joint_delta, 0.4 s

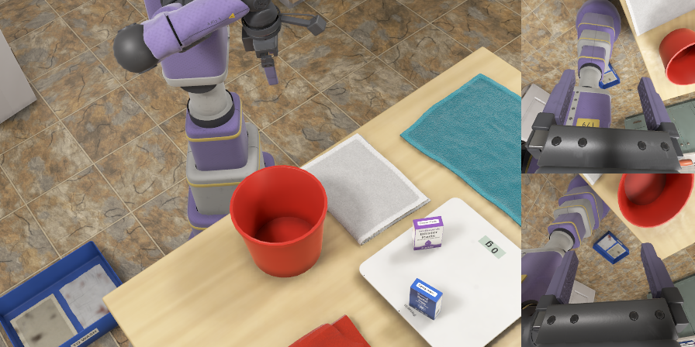R joints 32 124 -5 118 132 -95 22, 210 -297 476, 6 7 -100, -1 -100 -7, 68. L joints 125 3 -93 73 122 -98 72, 323 -53 472, 0 0 -100, 0 -100 0, 68. Torso joints 494. Camera 316 -1313 1447, -10 61 -78, 99 1 -12

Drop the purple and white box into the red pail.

R622351305311436593375500 L500500500499500499499500
